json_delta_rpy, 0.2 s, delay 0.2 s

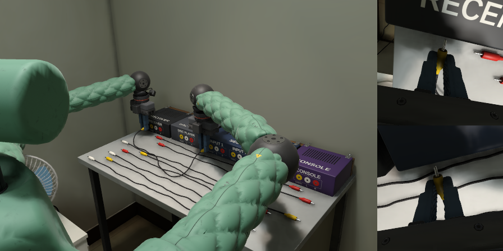R 798 369 822, 0 -1 -100, 14 -99 1, 11. L 747 706 822, 0 -1 -100, 16 -99 1, 11. Base. Camera 17 -521 1431, 57 72 -40, 77 -64 -5

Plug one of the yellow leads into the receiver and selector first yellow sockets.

{"right": {"position": {"x": 0.1, "y": 0.5, "z": 0.0}, "grip": 0.00}, "left": {"position": {"x": -0.4, "y": 0.1, "z": 0.5}, "rotation": {"roll": 0.1, "pitch": -0.5, "yaw": -0.2}, "grip": 0.00}}
